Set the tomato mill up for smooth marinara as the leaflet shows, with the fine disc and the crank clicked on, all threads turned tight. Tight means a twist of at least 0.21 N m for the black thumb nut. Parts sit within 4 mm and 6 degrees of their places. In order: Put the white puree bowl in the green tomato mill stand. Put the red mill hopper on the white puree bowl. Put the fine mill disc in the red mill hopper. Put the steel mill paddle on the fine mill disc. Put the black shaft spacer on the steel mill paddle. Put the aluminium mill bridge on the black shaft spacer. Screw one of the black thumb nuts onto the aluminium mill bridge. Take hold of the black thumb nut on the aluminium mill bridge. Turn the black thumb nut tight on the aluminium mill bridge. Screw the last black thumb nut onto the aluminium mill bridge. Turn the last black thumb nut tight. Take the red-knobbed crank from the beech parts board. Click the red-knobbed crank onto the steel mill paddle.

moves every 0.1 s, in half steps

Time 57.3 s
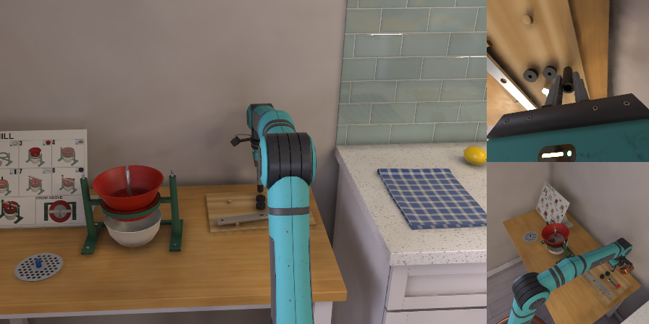C526 R513713640500600500495500600020

R450406467
R426402452
R411404441
R401408437
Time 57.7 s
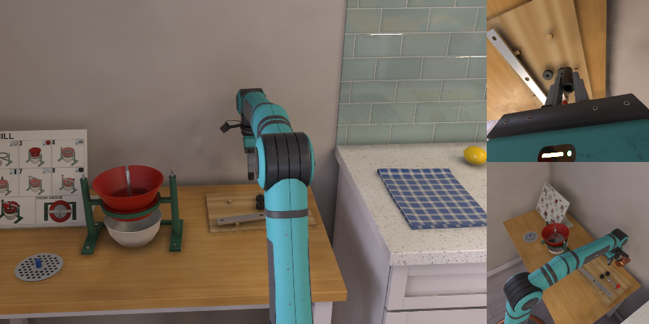C526 R503698634500600500495500600020

R397414432
R395418432
R394422430
R392426428
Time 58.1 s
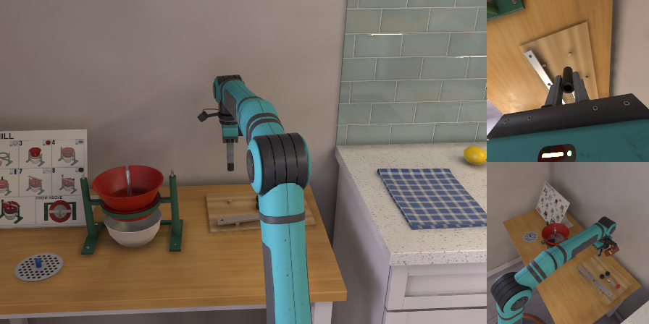C526 R486684624500600500495500600020

R390428428
R390430428
R390430428
R390434428
